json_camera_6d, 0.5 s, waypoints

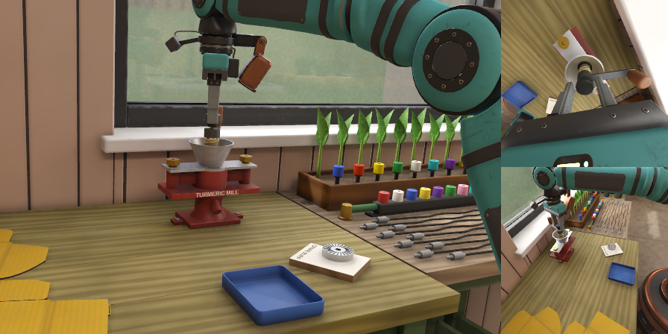R -74 -101 1084, -7 97 23, -6 -23 97, 40. Camera 372, 7 -97 -23
{"arm": {"position": [-0.074, -0.101, 1.084], "rotation": [-0.996, -0.052, -0.075, -0.061, -0.231, 0.971], "gripper": 0.040}}

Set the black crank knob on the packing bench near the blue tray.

{"arm": {"position": [-0.074, -0.101, 1.083], "rotation": [-0.874, -0.167, 0.455, 0.480, -0.169, 0.861], "gripper": 0.040}}
